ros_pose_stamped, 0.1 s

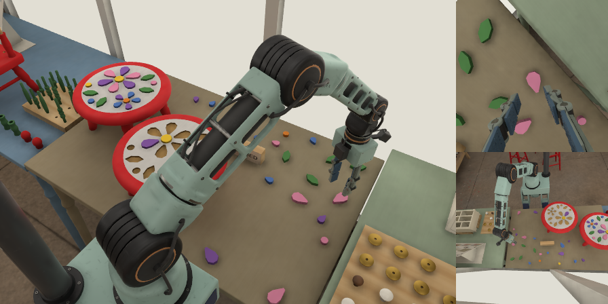R 582 -190 82, -1 0 -100, -47 -88 0, 47. Base. Camera -148 -296 917, 57 38 -73, 55 -83 -1
pose: {position: {x: 0.5817, y: -0.1902, z: 0.0815}, orientation: {x: -0.970, y: 0.244, z: 0.006, w: 0.000}}
gripper: {position: 0.0466}
base: {forward: 0.0000, left: 0.0000, turn_left: 0.000}

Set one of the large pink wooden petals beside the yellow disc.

pose: {position: {x: 0.5893, y: -0.2049, z: 0.0542}, orientation: {x: -0.970, y: 0.242, z: 0.001, w: -0.003}}
